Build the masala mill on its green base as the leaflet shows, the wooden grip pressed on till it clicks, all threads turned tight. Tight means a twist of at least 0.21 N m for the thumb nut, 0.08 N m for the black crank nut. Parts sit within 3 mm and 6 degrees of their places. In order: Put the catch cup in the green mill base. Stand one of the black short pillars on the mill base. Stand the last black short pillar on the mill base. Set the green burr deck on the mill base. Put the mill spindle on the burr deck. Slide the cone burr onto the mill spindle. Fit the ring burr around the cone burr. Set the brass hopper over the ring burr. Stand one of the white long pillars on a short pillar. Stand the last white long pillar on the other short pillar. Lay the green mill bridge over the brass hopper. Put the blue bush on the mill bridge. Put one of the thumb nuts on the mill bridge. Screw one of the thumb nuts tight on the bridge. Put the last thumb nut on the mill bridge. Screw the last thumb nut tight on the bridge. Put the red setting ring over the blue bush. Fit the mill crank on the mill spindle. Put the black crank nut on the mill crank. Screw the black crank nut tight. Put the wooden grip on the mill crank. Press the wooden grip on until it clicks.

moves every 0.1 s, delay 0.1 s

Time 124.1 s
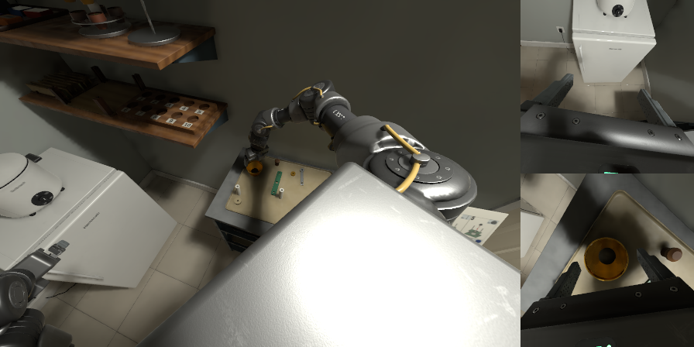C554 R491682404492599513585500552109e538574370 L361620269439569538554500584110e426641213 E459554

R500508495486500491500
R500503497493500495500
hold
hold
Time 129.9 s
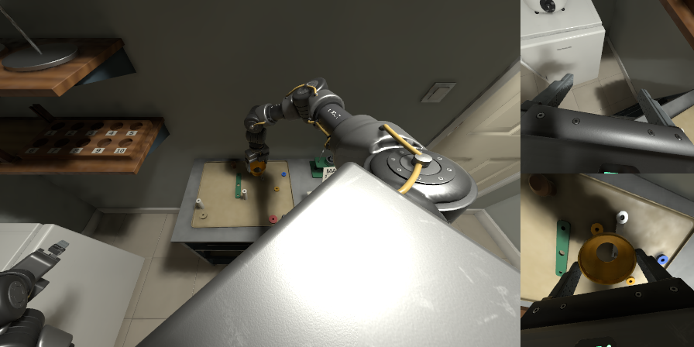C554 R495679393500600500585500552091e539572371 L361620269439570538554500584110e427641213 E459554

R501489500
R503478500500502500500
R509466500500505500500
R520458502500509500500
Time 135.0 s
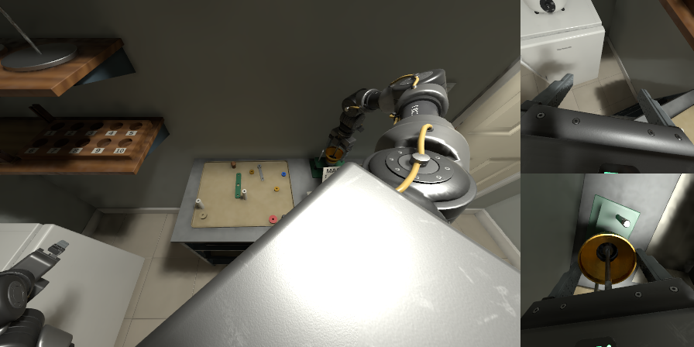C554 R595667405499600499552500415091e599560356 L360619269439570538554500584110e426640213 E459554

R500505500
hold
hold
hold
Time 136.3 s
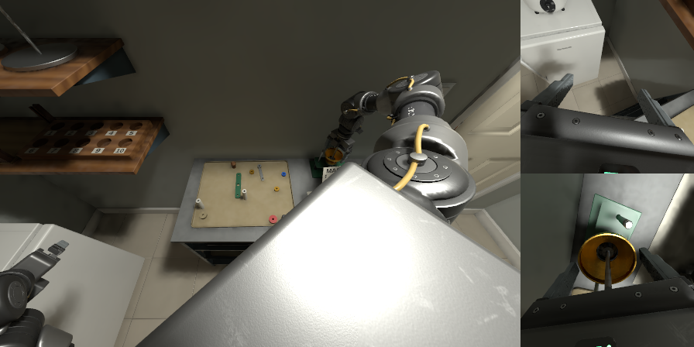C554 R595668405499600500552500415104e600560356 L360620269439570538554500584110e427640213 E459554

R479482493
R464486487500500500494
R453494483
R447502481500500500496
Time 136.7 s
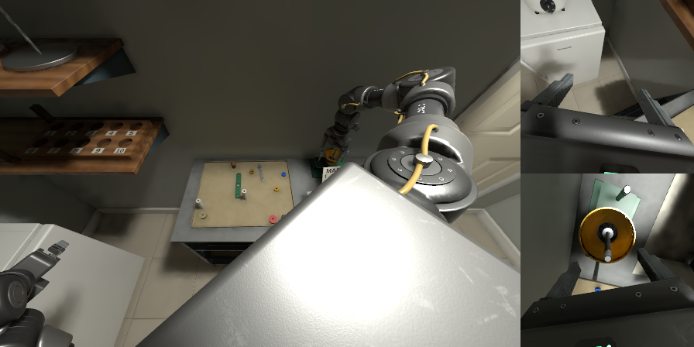C554 R583663401500600500552500415097e602557354 L360619269439569538554500584110e426640213 E459554

R445505481
R446506481500500500496
R446506481e479503514
R446505480499500500496
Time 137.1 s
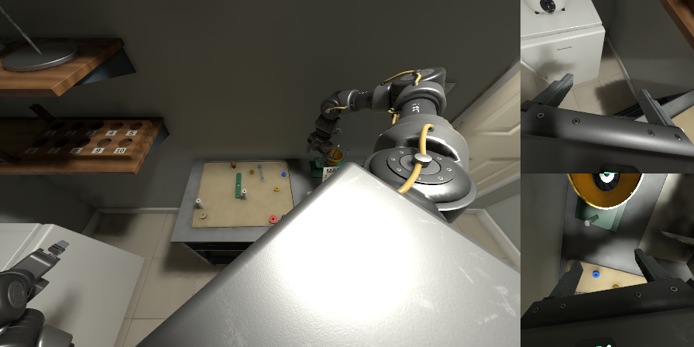C554 R562665393500600500552500415089e596559358 L360619269439570538554500584110e426640213 E459554

R446504481
R445505480500500500496
R445505481
R446505481500500500496
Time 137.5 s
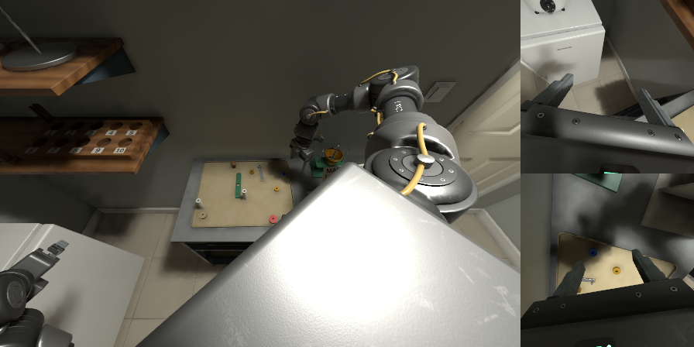C554 R540667386500600500552500414081e585561364 L361619269439570538554500584110e427640213 E459554

R446505481
R445505480500500500496
R446505480e456509511
R445505481500500500497e452507510
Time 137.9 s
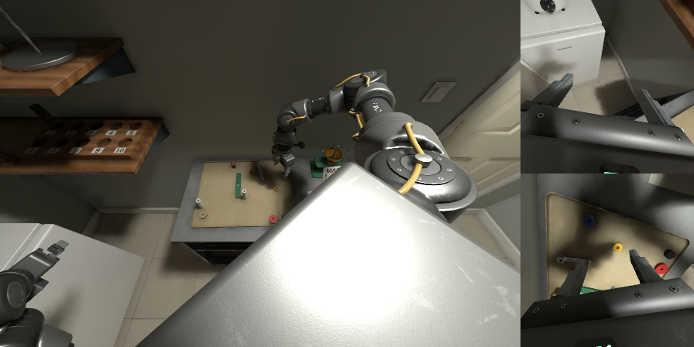C554 R519669378500600500552500414073e569566369 L360619269439570538554500584110e427640213 E459554

R446505481
R445505481500499501496
R446505481
R446505481500500500496
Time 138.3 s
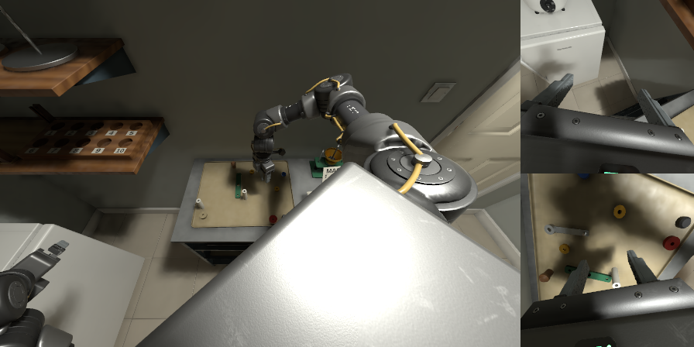C554 R494672370500600500552500415063e549570371 L361620269439570538554500584110e427641213 E459554

R446505481
R446505481500500500496
R445505480e447507490
R446505480500500500496
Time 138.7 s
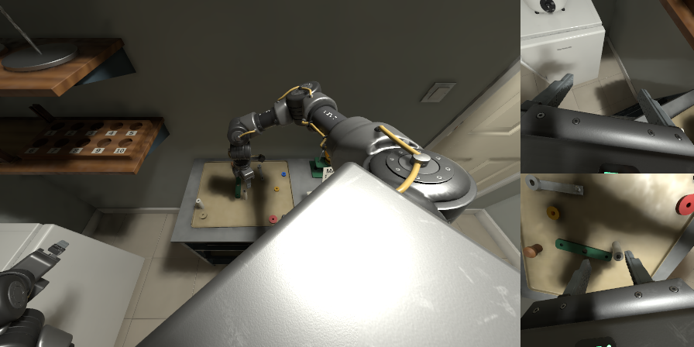C554 R476674363500600500552500415058e528574369 L361620269439570538554500584110e427641213 E459554

R446504481
R446504481500500500496
R446505481
R446505481500500500496
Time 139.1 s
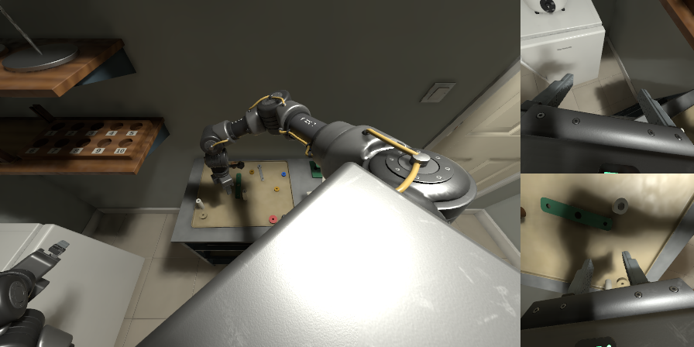C554 R454676356500600500552500415050e507578361 L361620269439570538554500584110e427641213 E459554

R447505481
R450504482500500501497
R457504484
R465503488
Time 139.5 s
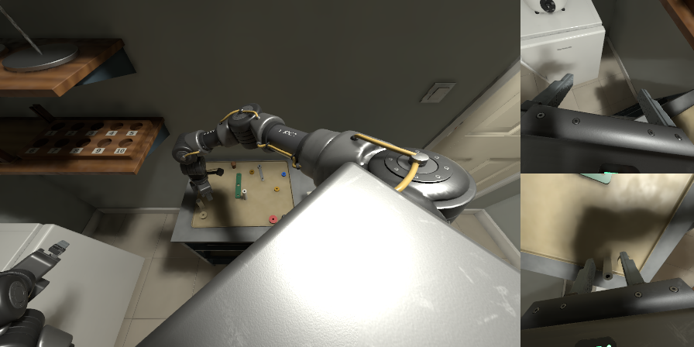C554 R433678348500600499552499415043e488580348 L361620269439570538554500584110e427641213 E459554

R472502490
R481501494
R491501496
R498500499
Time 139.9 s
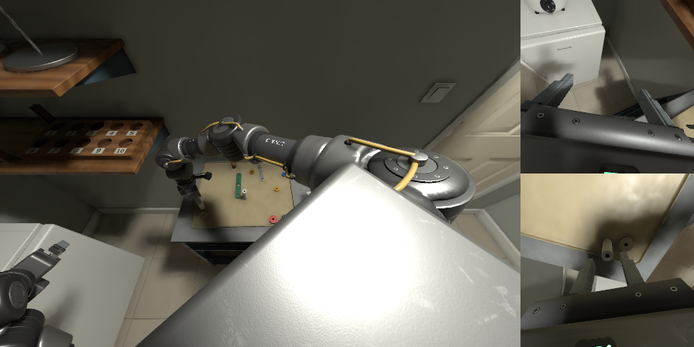C554 R426678346500600500552500414043e480581340 L361620269439570538554500584110e427641213 E459554

R500500500
hold
hold
R500503500
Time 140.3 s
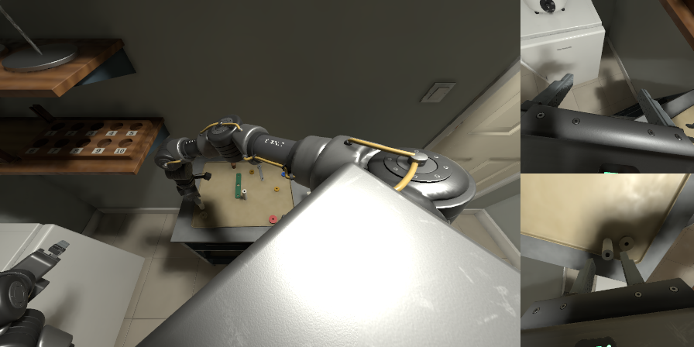C554 R426678346500600500552500415043e480581340 L360620269439570538554500584110e427641213 E459554

R500506500
R501511500
R501515500501500500500
R501518500
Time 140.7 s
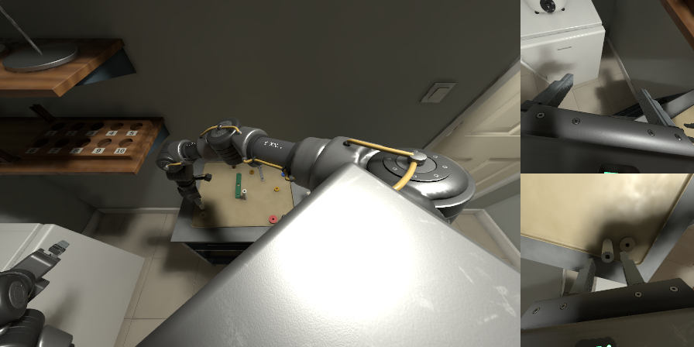C554 R426682346500600500552500415043e479583338 L361620269439570538554500584110e427641213 E459554

R500518500
R500513500
R500509500
R500505500
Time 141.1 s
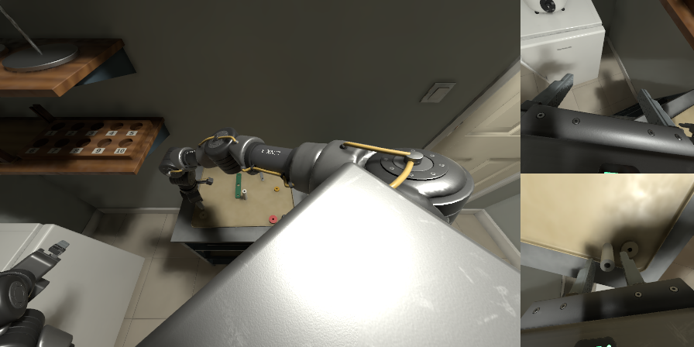C554 R426688346500600500552500415043e477587333 L361620269439570538554500584110e427641213 E459554

hold
hold
R500500500500500500467
hold
hold
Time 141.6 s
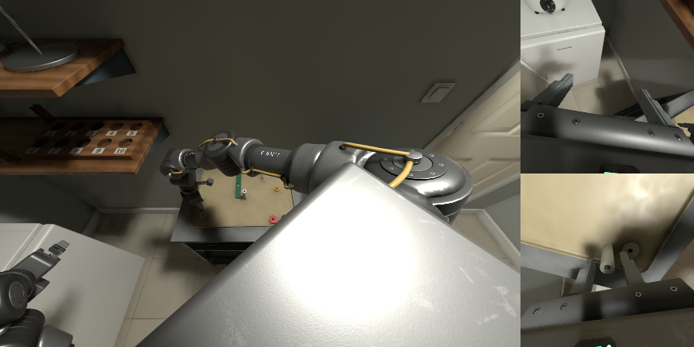C554 R426688346500600500552500415042e477587333 L361620269439570538554500584110e427641213 E459554

hold
hold
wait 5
R501500501
hold
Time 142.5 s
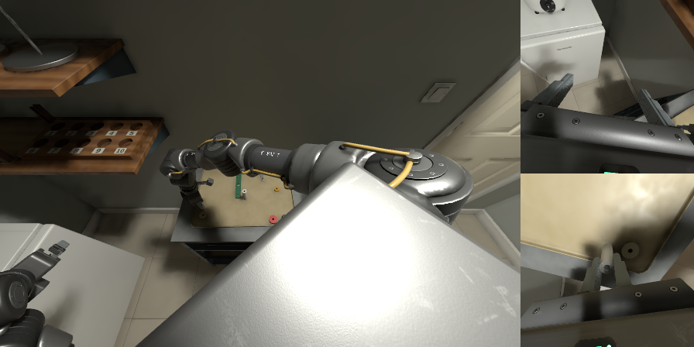C554 R426688346500600500552500415021e477587333 L361620269439570538554500584110e427641213 E459554

hold
hold
R501494500
R503487501
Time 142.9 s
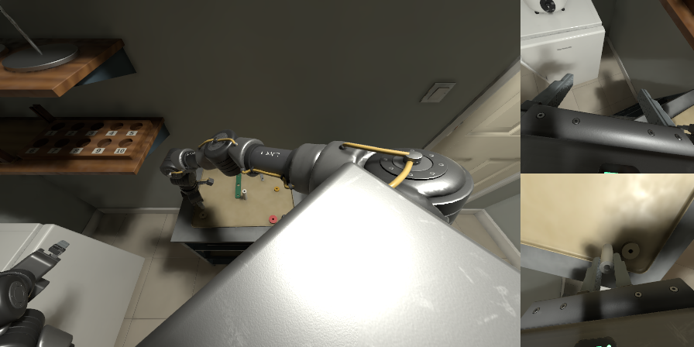C554 R427688346500600500552500415021e478587334 L361620269439570538554500584110e427641213 E459554

R511478507500501500500e515483529
R522475515500502500500e527480539
R535477523499504500500
R543482529499505500500
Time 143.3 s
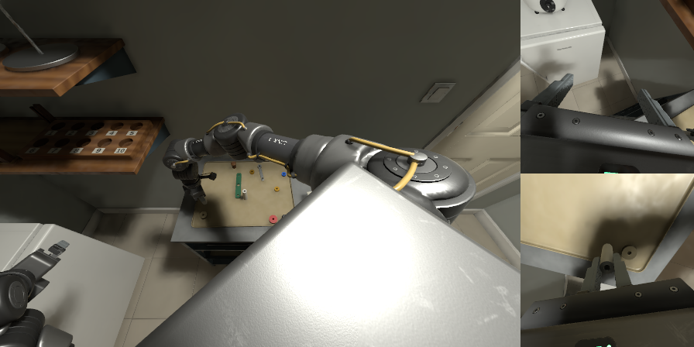C554 R434679351500600501550501413021e488580348 L361620269439570538554500584110e427641213 E459554

R547486531499505499500
R547487532500505499500
R546487531500505500500
R547487531500505500500
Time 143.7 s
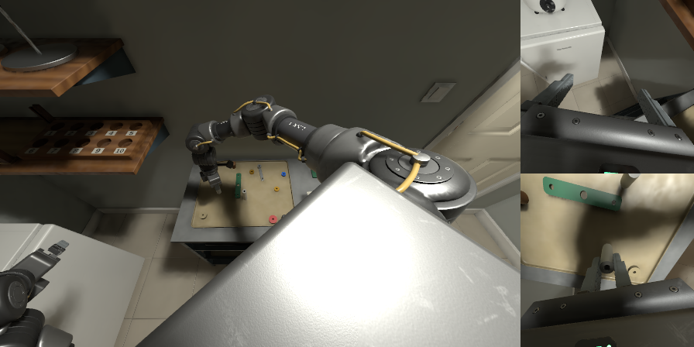C554 R452673364500600501543501410021e506576361 L361620269439570538554500584110e427641213 E459554

R547487530500505500500e545486522
R548487530500505500500
R548487529500505500500
R550487526499505499500
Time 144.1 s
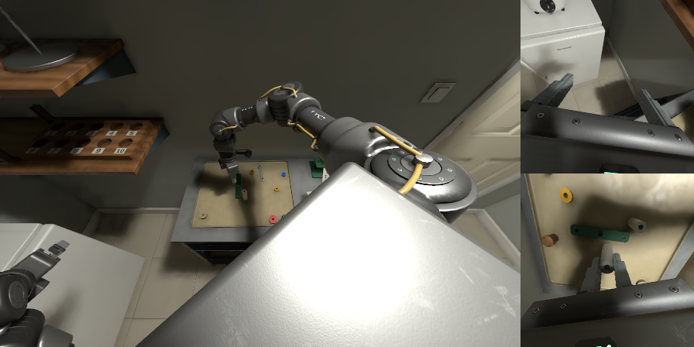C554 R471669375500600501537501407021e525571369 L360620269439570538554500584110e427641213 E459554

R550487525499505499500
R550487523500505500500
R552487522500506500500
R552487521500506500500e547486503
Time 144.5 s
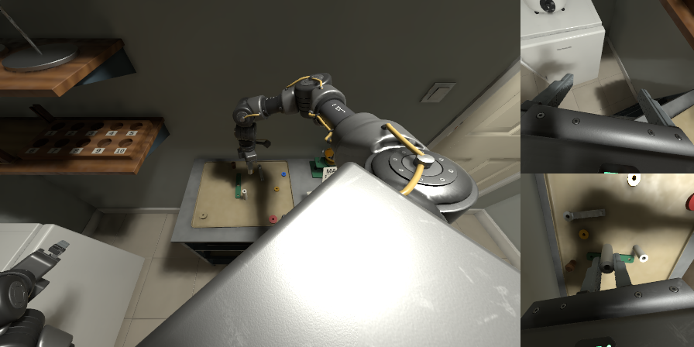C554 R491663385500600500530500405021e544567372 L361620269439570538554500584110e427641213 E459554

R553487520500505500500e545485501
R552487517500505500500
R554486516500505500500
R554487515500505500500
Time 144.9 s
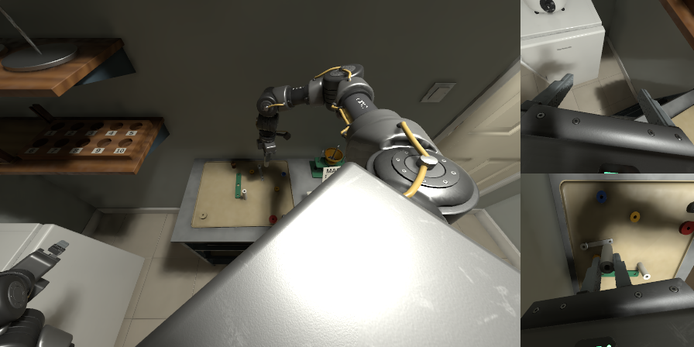C554 R512658392500600500523500403021e562562371 L361620269439570538554500584110e427641213 E459554

R554487515500505500500
R554487514500505499500
R555487513500505499500
R555487512500505500500
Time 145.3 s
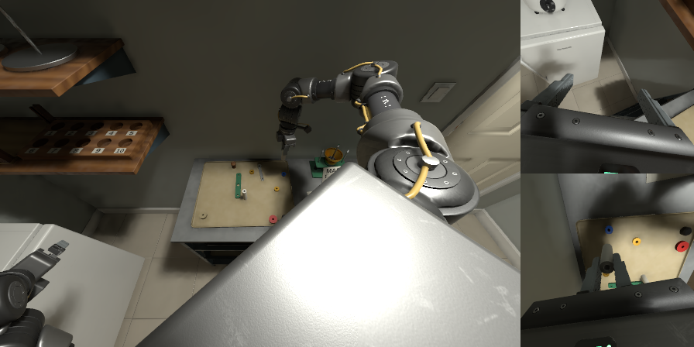C554 R534653398500600500517500401021e579558367 L360620269439570538554500584110e427641213 E459554

R554487511500506500500
R554487510500506500500
R554487510500505500500
R555487509500505500500
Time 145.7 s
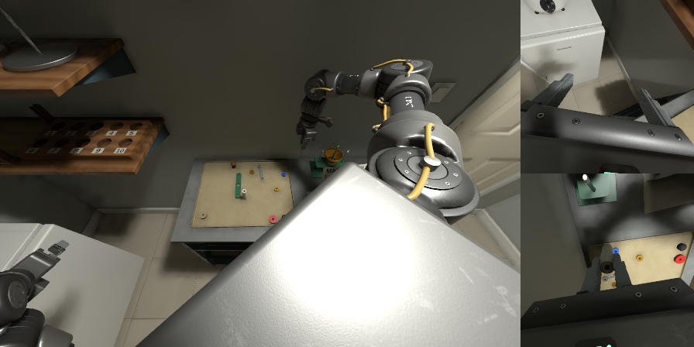C554 R555648402500600500509500400021e593555361 L360620269439570538554500584110e427641213 E459554

R551488508500505499500
R546490507500504499500
R533492505500503500500
R521495504
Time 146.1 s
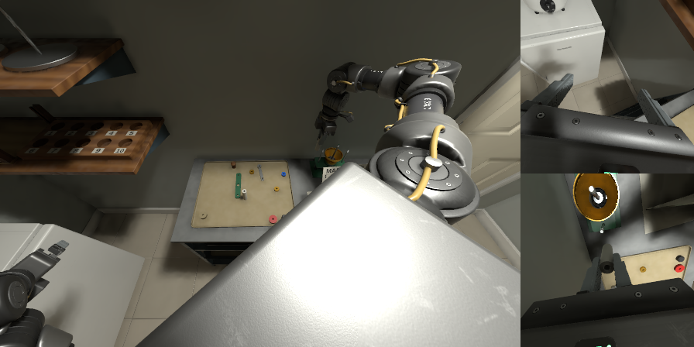C554 R574644405500600500503500400021e601553355 L360620269439569538554500584110e426641213 E459554

R510497502
R503499501
hold
hold
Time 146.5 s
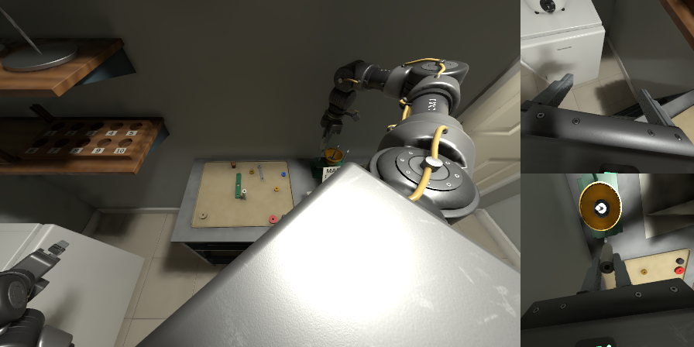C554 R576643405500600500503500400021e602553355 L361620269439570538554500584110e427641213 E459554

hold
R504500500
R507501500501500500500
R509504500
R507507499
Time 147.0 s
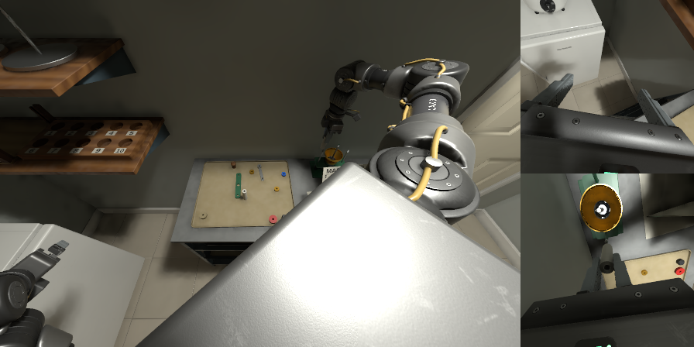C554 R578644406500600501503501400021e603553354 L361620269439570538554500584110e427641213 E459554

R504509499
R501509500
R499510501
R500512500
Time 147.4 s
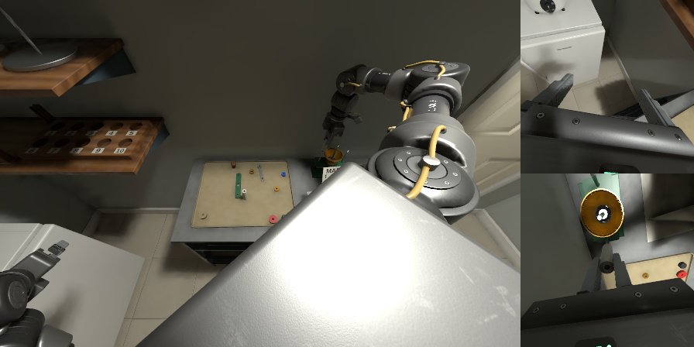C554 R579647406500600501503501400021e602554354 L360620269439570538554500584110e427641213 E459554

R500517499
R501521499e495503503
R500524500
R500525500
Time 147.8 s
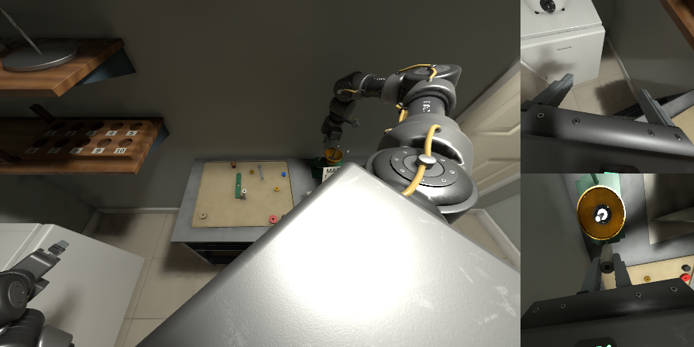C554 R580654406500600501503501400021e600556356 L360620269439570538554500584110e427641213 E459554

R500526500
R500525500
R500524500
R500522499
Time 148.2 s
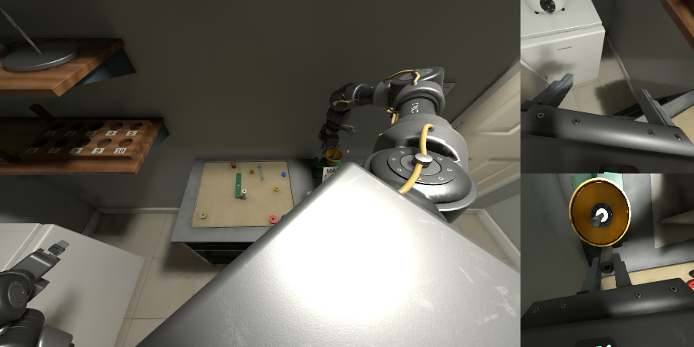C554 R580665406500600501503501400021e596560358 L361620269439570538554500584110e427641213 E459554

R500516500
R500510500
R500504500
hold
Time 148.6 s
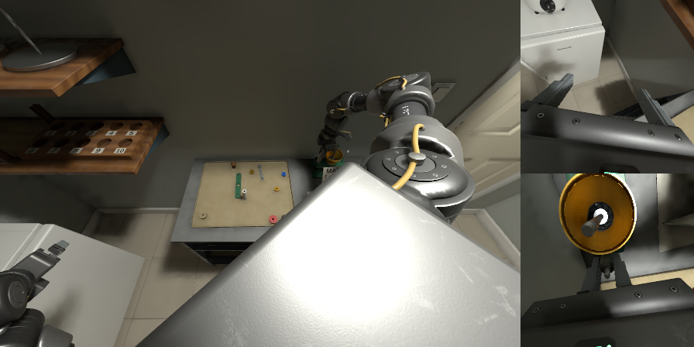C554 R580671406500600501503501400021e595563359 L361620269439570538554500584110e427640213 E459554

hold
hold
R500500500500500500513
hold
hold
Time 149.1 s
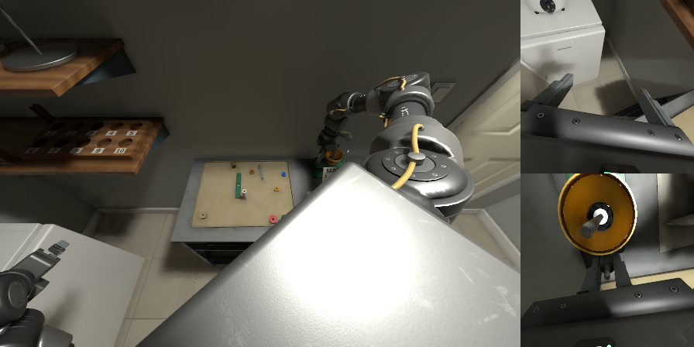C554 R580671406500600501503501400025e595563359 L361620269439570538554500584110e427641213 E459554

hold
hold
R499494500
R496488499
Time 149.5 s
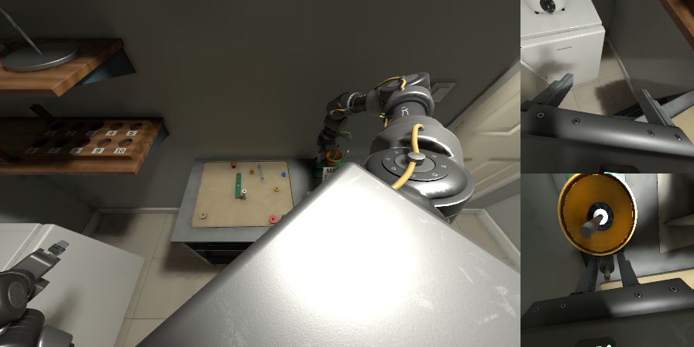C554 R579669406500600501503501400034e595562358 L360620269439570538554500584110e427641213 E459554

R484484498
R469485496
R454493494
R445502493500500500503
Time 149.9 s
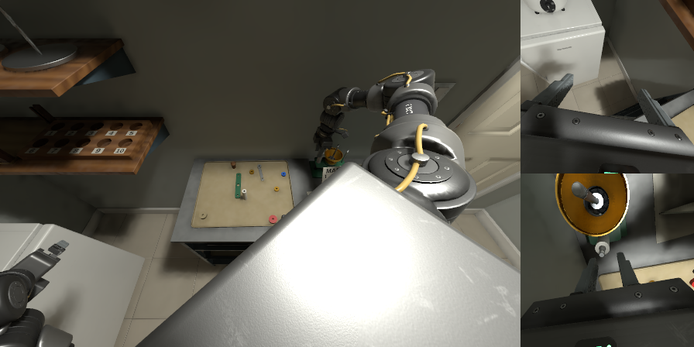C554 R569665404500600501503501400034e594561360 L360620269439569538554500584110e426641213 E459554

R441508493e469507517
R442508492e466505517
R443508489e466507515
R445508484500500500500
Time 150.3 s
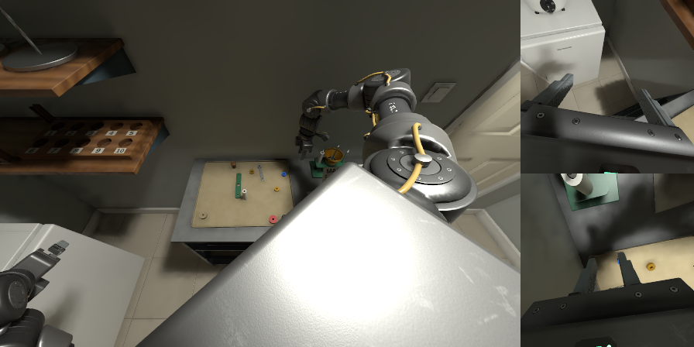C554 R546668401500600501503501400037e582563365 L361620269439570538554500584110e427641212 E459554

R446508479
R447507476
R449508474499500500503
R449508472
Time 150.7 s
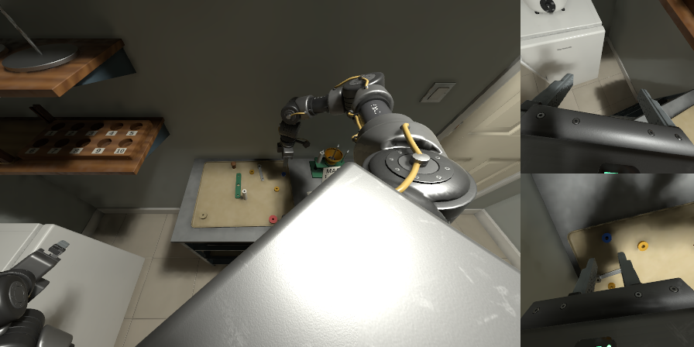C554 R525671392500600501503501400037e570568369 L360620269439570538554500584110e427641213 E459554

R451507470
R451507467e466510504
R452507466e463510503
R454507465e460509502
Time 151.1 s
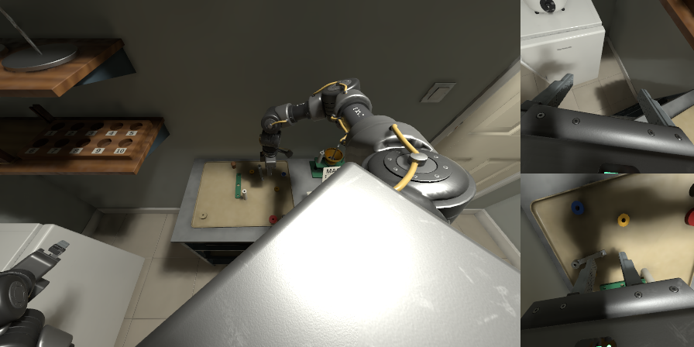C554 R505674380500600500503500400040e556572370 L360620269439570538554500584110e427641213 E459554

R454507464e460512499
R455507465
R458507465500500500503
R463506469
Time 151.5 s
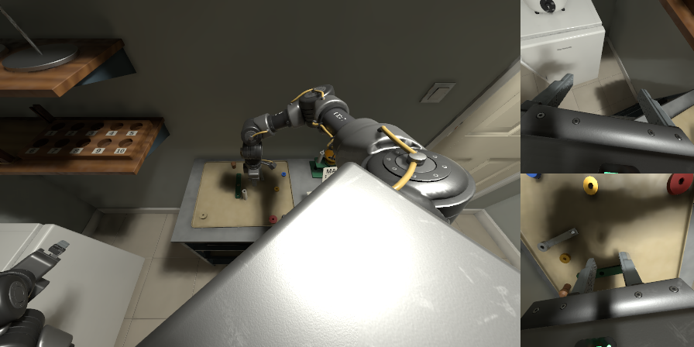C554 R488677366500600500503500400042e540577369 L361620269439570538554500584110e427641213 E459554

R473504476
R482502485
R492501493
hold
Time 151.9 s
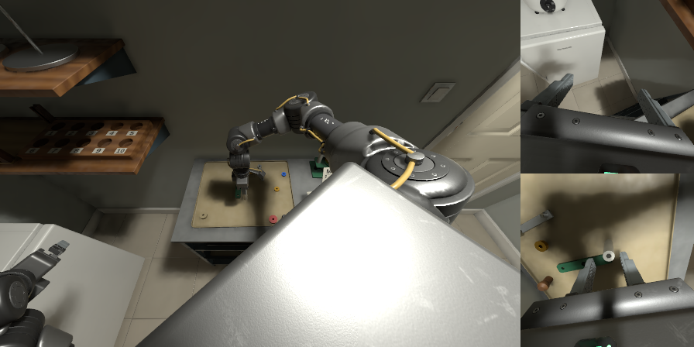C554 R480679359501600500503500400043e532580368 L361620269439570538554500584110e427641213 E459554

hold
hold
hold
R500502500
R500506500
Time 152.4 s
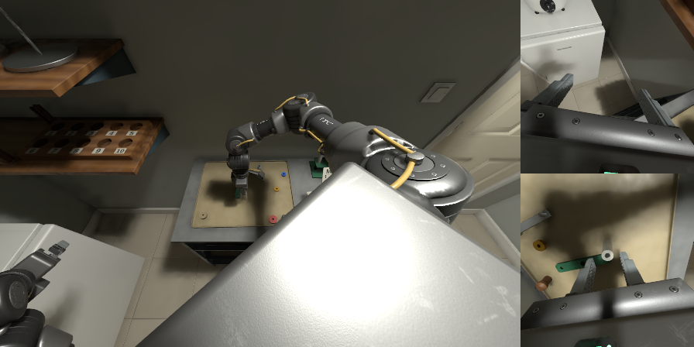C554 R480679359500600500503500400043e532580367 L361620269439570538554500584110e427641213 E459554

R501512500
R501515500
R501517499
R500517500
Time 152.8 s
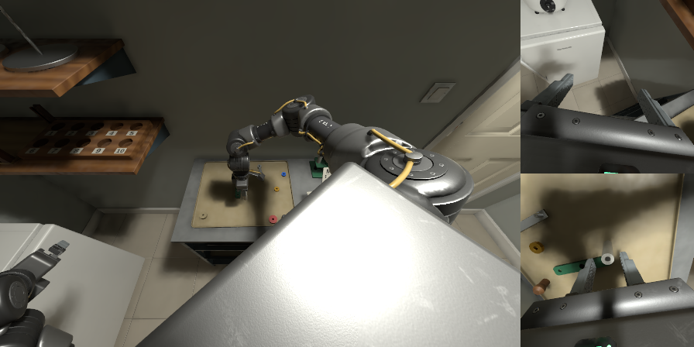C554 R480683359500600500503500400043e531584366 L360620269439570538554500584110e427641213 E459554

R500514499
R500509500
R500504500
hold
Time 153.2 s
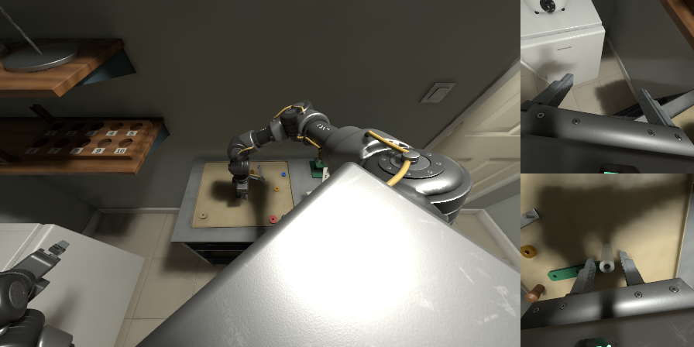C554 R480688359500600500503500400043e531586365 L361620269439570538554500584110e427641213 E459554

hold
R500500500500500500467
hold
hold
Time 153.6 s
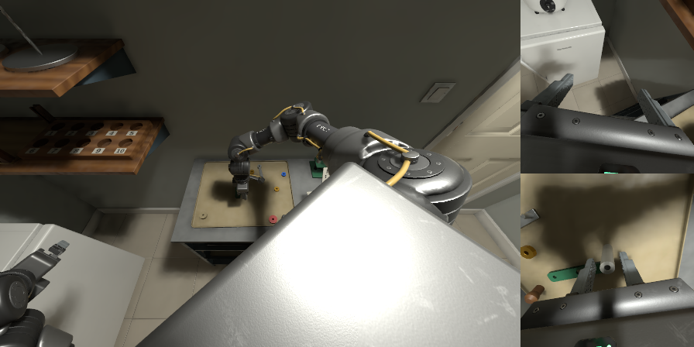C554 R480689359500600500503500400027e531586365 L361620269439570538554500584110e427641213 E459554

hold
hold
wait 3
R500494500e500493503
R502486500
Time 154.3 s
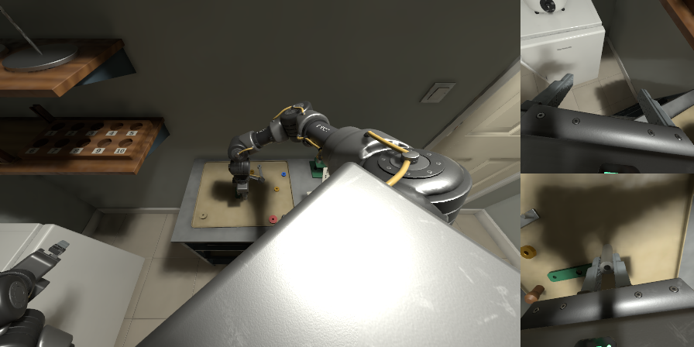C554 R480688359500600500503500400020e530585365 L361620269439570538554500584110e427641213 E459554

R510475504
R520468507
R532466512
R542468515
